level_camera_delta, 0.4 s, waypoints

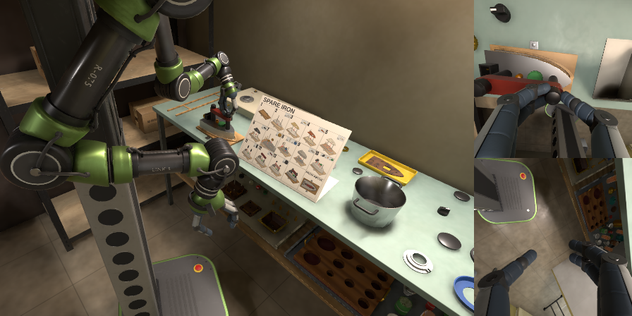R -21 623 536, 29 95 11, 89 -31 34, 49, tips 0 -34 146, 12 32 147, -12 32 147. L -14 631 1241, 1 100 0, 70 0 -71, 16, tips 0 19 144, 12 -13 147, -12 -16 146. Base. Camera 775, 3 59 81, 100 -4 0

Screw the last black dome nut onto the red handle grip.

R500500499500500500501t500500500i500500500m500500500 L500499501500425501505t500502500i500497500m500497500 B500500500
